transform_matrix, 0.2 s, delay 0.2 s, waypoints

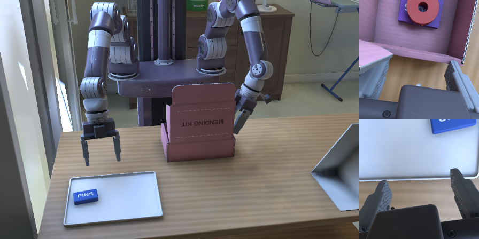R 578 -287 837, 27 4 -96, 11 -99 -1, 84. L 432 174 843, -1 -41 -91, -100 1 0, 80. Base. Camera 1639 -242 1514, -87 16 -46, 18 98 1
right matrix: 0.956 0.113 0.271 0.578 0.107 -0.994 0.038 -0.287 0.273 -0.008 -0.962 0.837; gripper: 0.084
left matrix: -0.012 -1.000 -0.006 0.432 -0.914 0.013 -0.406 0.174 0.406 0.000 -0.914 0.843; gripper: 0.080
base: 0.000 0.000 0.000

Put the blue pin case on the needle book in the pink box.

right matrix: 0.943 0.143 0.301 0.647 0.135 -0.990 0.048 -0.341 0.305 -0.005 -0.952 0.824
left matrix: -0.004 -1.000 -0.012 0.430 -0.918 0.009 -0.396 0.172 0.396 0.009 -0.918 0.835
base: 0.001 0.000 0.000
